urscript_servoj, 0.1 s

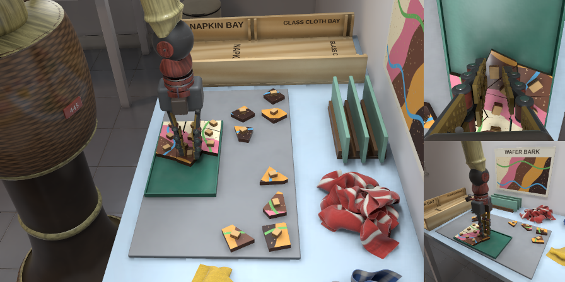R joints -7 29 44 97 -1 10 73, 481 53 48, 0 0 -100, -91 -42 0, 22. Torso joints 372. Camera 970 -654 768, -40 66 -64, 89 45 -9
servoj([-0.1183, 0.5011, 0.7661, 1.6938, -0.0182, 0.1759, 1.2764])
rq_move(213)
set_torso([0.372])

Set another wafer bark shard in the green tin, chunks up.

servoj([-0.1190, 0.4773, 0.7609, 1.7102, -0.0172, 0.1883, 1.2763])
